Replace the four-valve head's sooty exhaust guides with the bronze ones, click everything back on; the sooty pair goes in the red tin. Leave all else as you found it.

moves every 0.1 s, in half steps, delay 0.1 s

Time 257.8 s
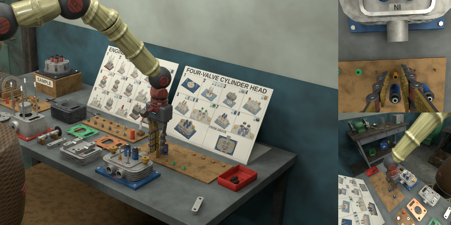C522 R498720689500600500421500562022e426578660

hold
hold
hold
hold
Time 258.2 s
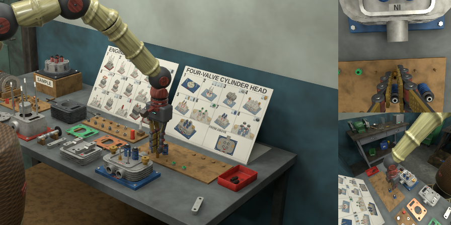C522 R498720689500600500421500562008e426578660

hold
hold
hold
hold
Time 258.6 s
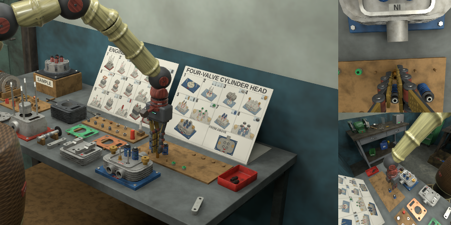C522 R498720689500600500421500562007e426578660

R498494498
R498490498
R498482498
R498476498
